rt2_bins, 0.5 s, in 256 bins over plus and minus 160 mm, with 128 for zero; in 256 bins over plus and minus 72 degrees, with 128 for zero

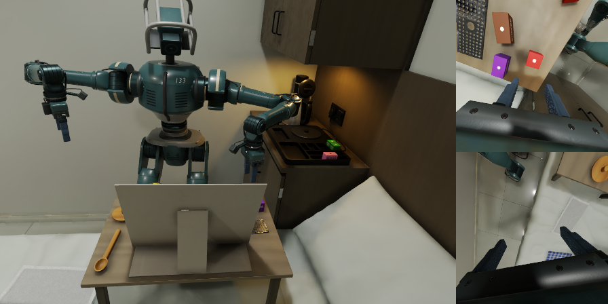R 361 -328 1056, 0 0 -100, 79 61 0, 110. L 367 369 933, -3 2 -100, -94 -34 2, 53. Base. Camera 1296 263 1494, -89 1 -45, -2 100 7

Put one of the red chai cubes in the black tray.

0 128 128 128 128 128 128 0 139 105 115 127 128 122 133 128 128 128
